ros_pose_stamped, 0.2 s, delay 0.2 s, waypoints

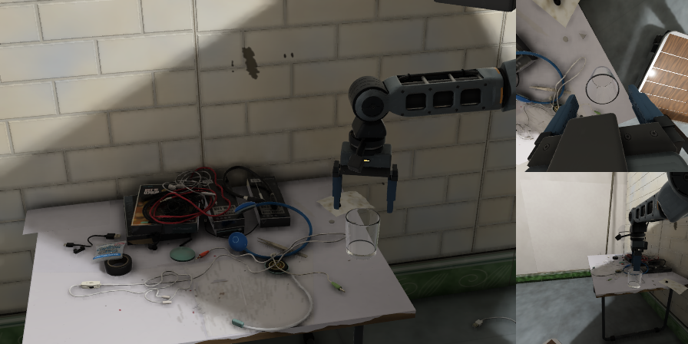R 667 -53 533, 1 0 -100, -91 -42 0, 94. Camera 106 1113 1275, 51 -73 -46, -83 -56 -2
pose: {position: {x: 0.6670, y: -0.0533, z: 0.5326}, orientation: {x: 0.842, y: -0.540, z: 0.004, w: 0.000}}
gripper: {position: 0.0938}

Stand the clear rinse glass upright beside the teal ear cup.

pose: {position: {x: 0.6678, y: -0.0551, z: 0.5208}, orientation: {x: 0.841, y: -0.541, z: 0.000, w: -0.001}}
